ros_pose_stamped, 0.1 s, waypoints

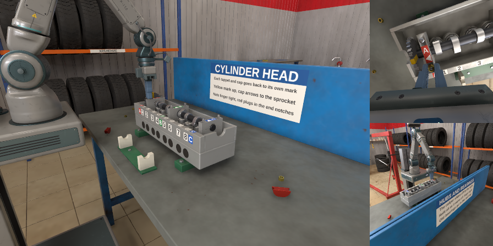R 451 -45 966, 1 0 -100, -21 -98 0, 12. Base. Camera 78 -841 1156, 54 77 -34, 82 -57 -1
pose: {position: {x: 0.4511, y: -0.0450, z: 0.9661}, orientation: {x: 0.994, y: -0.108, z: 0.003, w: 0.001}}
gripper: {position: 0.0120}
base: {forward: 0.0000, left: 0.0000, turn_left: 0.000}

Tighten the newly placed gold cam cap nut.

pose: {position: {x: 0.4513, y: -0.0451, z: 0.9647}, orientation: {x: 0.964, y: -0.264, z: 0.004, w: -0.002}}
gripper: {position: 0.0000}
base: {forward: -0.0001, left: 0.0000, turn_left: 0.000}
